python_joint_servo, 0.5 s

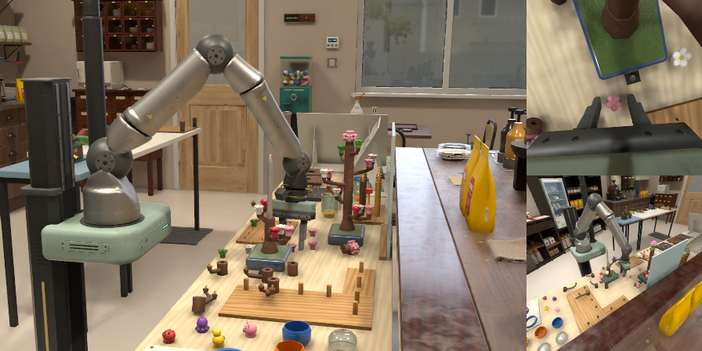R joints -14 40 8 109 -20 37 -41, 496 139 21, -3 -14 -99, -98 21 0, 44. Torso joints 492. Camera 740 -1422 526, -20 96 -19, 98 20 0
arm.servo_j([-0.238, 0.700, 0.144, 1.900, -0.353, 0.649, -0.718])
arm.gripper.move(0.044)
torso.move(0.492)

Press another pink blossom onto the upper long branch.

arm.servo_j([-0.239, 0.706, 0.142, 1.900, -0.355, 0.643, -0.715])
arm.gripper.move(0.000)
